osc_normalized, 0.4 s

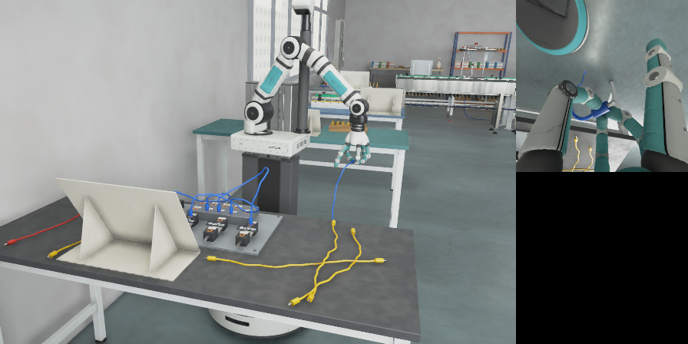R 109 505 982, 0 0 -100, 53 85 0, 11, tips 0 -14 132, 96 -31 142, 8 10 132, -8 11 131, -89 -29 145. Base. Camera 2000 895 1499, -87 -40 -29, -42 91 1

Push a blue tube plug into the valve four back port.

[0.000, 0.000, 0.000, 0.000, 0.000, 0.000, 1.00, 0.000, 0.000, 0.000, 0.000, 0.000, 0.000, 0.000, 0.000, 0.000, 0.000, 0.000, 0.000, 0.000, 0.000, 0.000, 0.000, 0.000, 0.000]
